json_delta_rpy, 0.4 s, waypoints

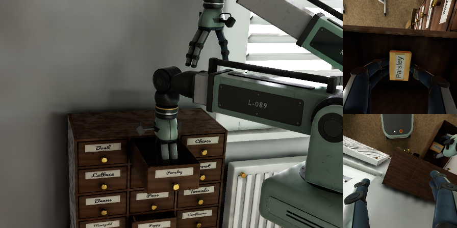R 558 13 1219, 0 0 -100, 0 100 0, 126, tips 0 -75 146, 12 74 147, -12 74 147. L 491 239 958, 0 0 -100, 90 -44 0, 39, tips 0 28 146, 12 -28 147, -12 -28 147. Camera -309 994 1471, 68 -66 -31, -68 -73 5

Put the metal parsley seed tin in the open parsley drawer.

{"right": {"position": {"x": 0.1, "y": 0.0, "z": 0.1}}, "left": {"position": {"x": 0.1, "y": 0.0, "z": 12.6}, "rotation": {"roll": -0.1, "pitch": -0.1, "yaw": 0.0}, "grip": 0.47, "thumb": {"thumb_x": 0.0, "thumb_y": 12.0, "thumb_z": 0.0}, "index": {"index_x": 0.0, "index_y": -9.8, "index_z": 0.1}, "middle": {"middle_x": 0.0, "middle_y": -9.8, "middle_z": 0.1}}}
